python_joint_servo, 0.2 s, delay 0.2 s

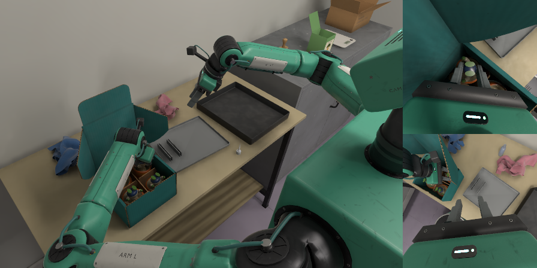R joints 79 36 -69 105 -106 79 25, 639 -86 310, 34 33 -88, 65 -76 -3, 40. L joints 62 32 -73 87 -116 64 -8, 691 104 96, 30 -31 -90, -85 -52 -10, 32. Torso joints 696. Base. Camera 31 467 906, 52 -52 -68, -68 -74 4
right.servo_j([1.374, 0.635, -1.210, 1.828, -1.853, 1.379, 0.444])
right.gripper.move(0.040)
left.servo_j([1.080, 0.565, -1.279, 1.524, -2.026, 1.116, -0.133])
left.gripper.move(0.032)
torso.move(0.696)
base.move(0.000, 0.000, 0.000)

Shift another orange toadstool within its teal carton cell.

left.servo_j([1.057, 0.594, -1.248, 1.532, -1.980, 1.068, -0.167])
left.gripper.move(0.031)
